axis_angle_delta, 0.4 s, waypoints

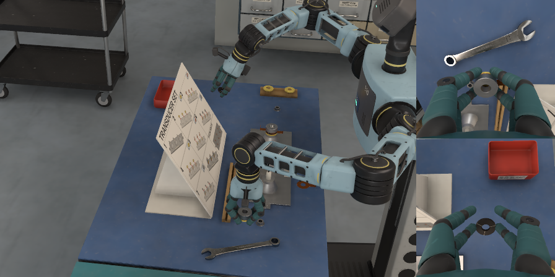R 544 -272 115, 46 -5 -89, -11 -99 0, 30, tips 18 -23 131, 19 23 131, -19 25 132, -19 -25 131. L 472 329 73, 0 0 -100, 99 -10 0, 12, tips 19 14 129, 19 -14 130, -19 -16 130, -19 16 130. Base. Camera 565 1517 1164, 1 -82 -58, -100 -2 2

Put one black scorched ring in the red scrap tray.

right position: 12.5 -7.8 -0.2; rotation: -0.13 -0.99 -0.02 9.5; gripper: 3.0; thumb: 0.0 0.0 0.0; index: 0.0 0.0 0.0; middle: 0.0 -1.2 -0.3; ring: 0.0 1.0 -0.3
left position: 0.0 0.0 0.0; rotation: 0.92 0.38 -0.08 0.1; gripper: 0.0; thumb: -0.1 -0.4 -0.2; index: 0.0 0.9 -0.3; middle: 0.0 1.0 -0.4; ring: 0.0 -1.0 -0.4
base: 0.0 0.0 0.0
